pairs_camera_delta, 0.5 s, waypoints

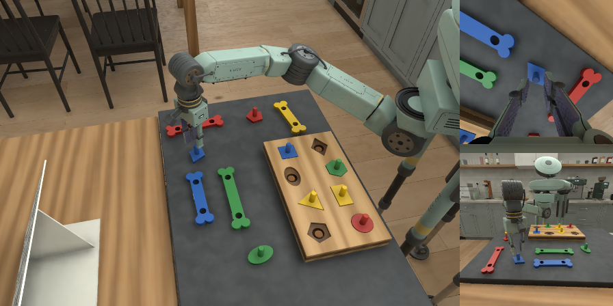R -103 -40 1036, 1 66 75, -69 -54 48, 27. Base. Camera 822, -1 -66 -75

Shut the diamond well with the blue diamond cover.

position x=+0 y=+21 z=+23 rotation rx=+0.0 ry=-0.1 rz=+0.0 | base forward=+0 left=+0 turn_left=+0.0
